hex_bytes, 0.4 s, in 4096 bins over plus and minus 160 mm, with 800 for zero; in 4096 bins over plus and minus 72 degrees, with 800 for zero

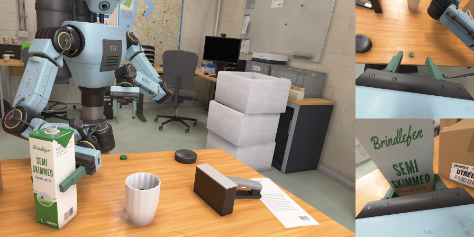R -259 338 547, -31 18 -93, -95 1 31, 67. L -176 297 982, 14 65 -75, -98 1 -17, 60. Camera 445, 3 29 96, 100 -9 0

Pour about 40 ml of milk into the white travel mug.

87F7F17E48017F77FA701800800800800800800745
